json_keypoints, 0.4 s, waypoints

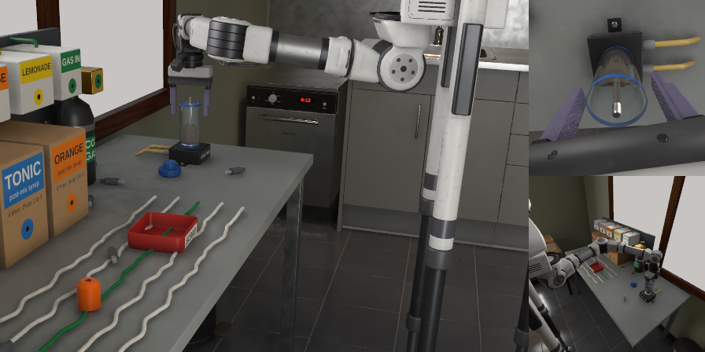R 765 -248 138, 0 1 -100, 100 8 0, 76. Base. Camera 270 1542 547, 15 -94 -30, -98 -17 4
{"arm": {"points": [765.6, -249.2, 257.9, 717.4, -252.2, 138.0, 813.4, -244.8, 137.9]}, "base": [0.0, 0.0, 0.000]}

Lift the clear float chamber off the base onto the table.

{"arm": {"points": [765.5, -248.2, 257.3, 731.5, -250.5, 137.3, 799.3, -244.7, 137.3]}, "base": [0.0, 0.2, 0.000]}
